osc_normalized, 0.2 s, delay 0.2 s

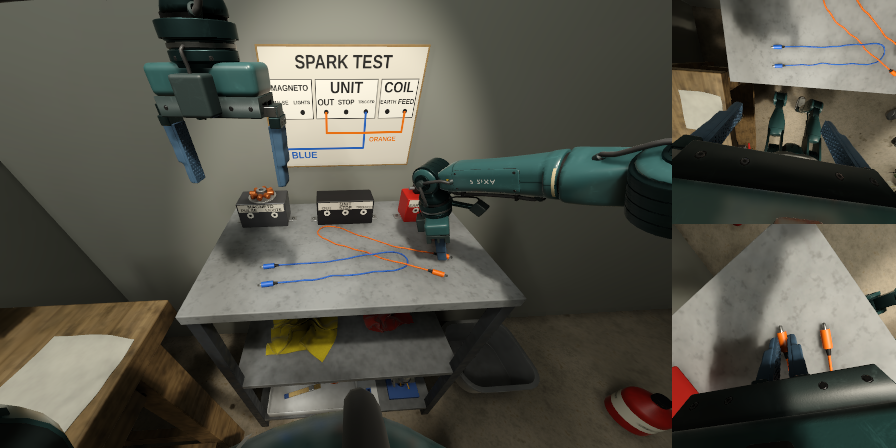R 549 -219 24, -9 -33 -94, -96 27 0, 11. L 383 164 293, 0 0 -100, 0 -100 0, 110. Camera 116 8 418, 80 7 -60, 9 -100 0

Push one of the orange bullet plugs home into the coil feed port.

[0.027, -0.007, 0.047, 0.000, 0.018, 0.235, 1.00, 0.000, 0.000, 0.000, 0.000, 0.000, 0.000, -1.00]
